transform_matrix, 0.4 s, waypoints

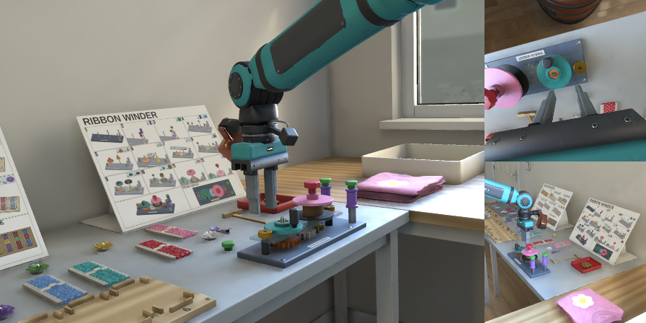R 589 -117 91, 0 0 -100, -9 100 0, 38. Camera -60 538 311, 72 -68 -15, -69 -72 -6
matrix: -0.996 -0.085 0.001 0.589 -0.085 0.996 -0.002 -0.117 -0.001 -0.002 -1.000 0.091; gripper: 0.038

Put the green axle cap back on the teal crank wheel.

matrix: -0.996 -0.087 0.002 0.652 -0.087 0.996 0.000 -0.080 -0.002 -0.001 -1.000 0.044
